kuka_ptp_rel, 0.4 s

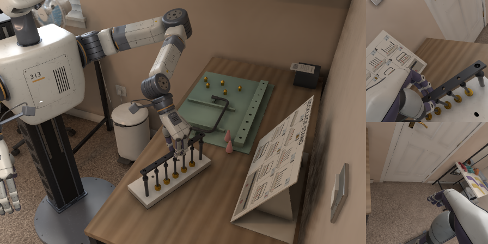R joints 91 71 -69 134 -112 103 -100, 443 -298 241, 0 0 -100, 91 -41 0, 96, tips 15 -12 123, 21 106 124, 4 106 125, -13 107 122, -28 104 102. L joints 111 43 -114 111 64 -59 73, 578 152 149, 1 -1 -100, -100 8 -1, 13, tips 16 -32 124, 24 -60 126, 7 -60 125, -10 -43 56, -22 -41 51. Torso joints 634. Base. Camera 1135 -402 897, -54 57 -62, 73 68 -1

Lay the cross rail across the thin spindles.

L: PTP_REL {A1 -0.71, A2 0.06, A3 -0.34, A4 0.66, A5 -2.59, A6 0.15, A7 1.54}
L: GRIP(0.4)
